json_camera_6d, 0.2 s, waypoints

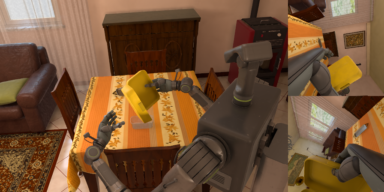R 15 -67 1524, -95 20 -23, -28 -25 93, 0, tips 17 46 146, 23 63 148, 4 62 147, -15 61 144, -33 63 130. L -135 108 1298, 76 -62 17, 39 23 -89, 114, tips 16 32 135, 25 -144 135, 5 -144 136, -15 -145 132, -33 -139 110. Camera 1214, -5 -83 -55
{"right": {"position": [0.015, -0.067, 1.524], "rotation": [-0.129, -0.948, -0.291, -0.279, -0.247, 0.928], "gripper": 0.000, "thumb": [0.017, 0.046, 0.146], "index": [0.023, 0.063, 0.148], "middle": [0.004, 0.062, 0.147], "ring": [-0.015, 0.061, 0.144], "little": [-0.033, 0.063, 0.130]}, "left": {"position": [-0.135, 0.108, 1.298], "rotation": [-0.513, -0.747, -0.423, 0.392, 0.234, -0.889], "gripper": 0.114, "thumb": [0.016, 0.032, 0.135], "index": [0.025, -0.144, 0.135], "middle": [0.005, -0.144, 0.136], "ring": [-0.015, -0.145, 0.132], "little": [-0.033, -0.139, 0.110]}}

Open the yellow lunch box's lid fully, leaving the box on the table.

{"right": {"position": [0.047, -0.105, 1.555], "rotation": [-0.302, -0.881, -0.364, -0.267, -0.288, 0.920], "gripper": 0.000, "thumb": [0.021, 0.071, 0.136], "index": [0.024, 0.046, 0.141], "middle": [0.006, 0.056, 0.144], "ring": [-0.014, 0.056, 0.142], "little": [-0.032, 0.060, 0.129]}, "left": {"position": [-0.136, 0.142, 1.236], "rotation": [-0.515, -0.708, -0.482, 0.508, 0.201, -0.838], "gripper": 0.114, "thumb": [0.017, 0.033, 0.135], "index": [0.025, -0.144, 0.135], "middle": [0.005, -0.144, 0.137], "ring": [-0.015, -0.145, 0.132], "little": [-0.034, -0.141, 0.108]}}
